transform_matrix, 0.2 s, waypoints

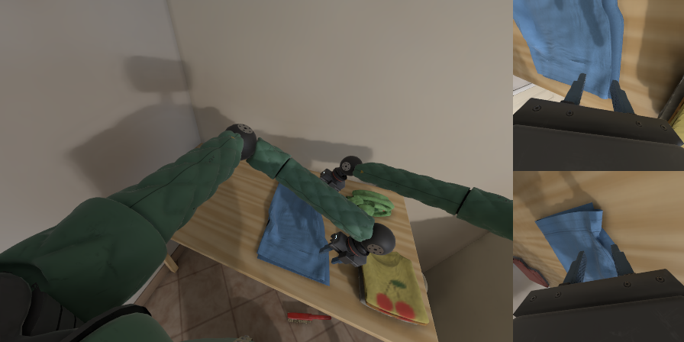R 832 -133 871, 2 46 -89, -14 -88 -46, 45. L 499 -168 873, 6 41 -91, -27 -87 -41, 45. Base. Camera 148 15 1554, 73 19 -66, 25 -97 -1
right matrix: 0.990 -0.137 0.017 0.832 -0.130 -0.880 0.457 -0.133 -0.047 -0.455 -0.889 0.871; gripper: 0.045
left matrix: 0.962 -0.266 0.055 0.499 -0.265 -0.872 0.413 -0.168 -0.062 -0.412 -0.909 0.873; gripper: 0.045
base: 0.000 0.000 0.000

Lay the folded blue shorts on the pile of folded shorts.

right matrix: 0.966 -0.256 0.028 0.826 -0.244 -0.877 0.413 -0.139 -0.081 -0.406 -0.910 0.883; gripper: 0.049
left matrix: 0.919 -0.389 0.059 0.513 -0.385 -0.859 0.337 -0.143 -0.080 -0.333 -0.939 0.887; gripper: 0.050
